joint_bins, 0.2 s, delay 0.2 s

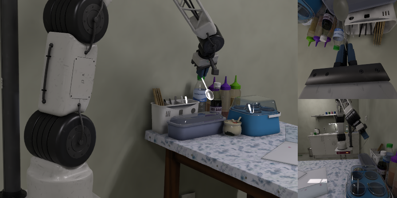R joints -17 10 19 100 46 35 -105, 817 325 272, 26 51 -82, -97 12 -23, 7. Camera -557 -1260 558, 56 80 -19, 82 -57 4

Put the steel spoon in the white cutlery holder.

124 135 128 119 141 140 130 0
